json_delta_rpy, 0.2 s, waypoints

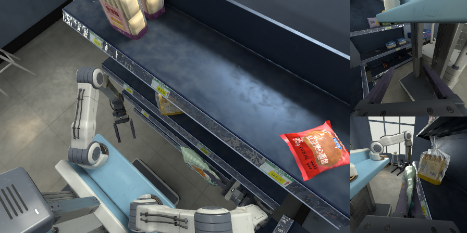R 574 -271 1078, 2 98 -22, 100 -2 -1, 5. L 434 191 871, -55 -77 -33, -81 58 0, 80. Camera 478 -247 1884, 23 28 -93, 65 -76 -7

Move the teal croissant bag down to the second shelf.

{"right": {"position": {"x": -0.1, "y": -0.1, "z": 0.4}, "rotation": {"roll": 0.0, "pitch": -0.4, "yaw": 0.5}, "grip": 0.05}, "left": {"position": {"x": 2.8, "y": -0.5, "z": 2.9}, "rotation": {"roll": -0.4, "pitch": 0.0, "yaw": 0.5}}}
